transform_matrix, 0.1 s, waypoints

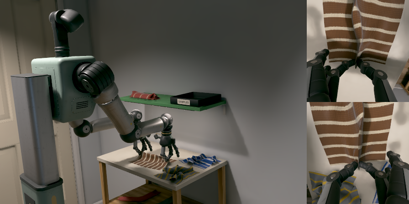R 612 -53 40, 1 5 -100, 99 14 2, 0, tips 0 -9 145, 23 77 145, 0 9 147, -23 78 145. L 586 161 40, 0 -6 -100, -99 -11 0, 0, tips 0 5 145, 23 -77 145, 0 -12 147, -23 -78 145. Base. Camera -616 -1334 701, 66 73 -18, 74 -67 -6
right matrix: -0.137 0.991 0.011 0.612 0.990 0.136 0.045 -0.053 0.043 0.017 -0.999 0.040; gripper: 0.000; thumb: 0.000 -0.009 0.145; index: 0.023 0.077 0.145; middle: 0.000 0.009 0.147; ring: -0.023 0.078 0.145
left matrix: 0.111 -0.994 0.003 0.586 -0.992 -0.111 -0.060 0.161 0.060 0.004 -0.998 0.040; gripper: 0.000; thumb: 0.000 0.005 0.145; index: 0.023 -0.077 0.145; middle: 0.000 -0.012 0.147; ring: -0.023 -0.078 0.145
base: 0.000 0.000 0.000

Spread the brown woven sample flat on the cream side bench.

right matrix: -0.115 0.988 0.098 0.598 0.992 0.110 0.056 -0.053 0.044 0.104 -0.994 0.080; thumb: 0.000 0.014 0.133; index: 0.023 0.077 0.146; middle: 0.000 -0.024 0.127; ring: -0.023 0.079 0.144
left matrix: 0.078 -0.993 0.094 0.586 -0.995 -0.083 -0.053 0.161 0.060 -0.089 -0.994 0.080; thumb: 0.000 -0.017 0.133; index: 0.023 -0.078 0.145; middle: 0.000 0.022 0.128
base: 0.000 -0.001 0.000
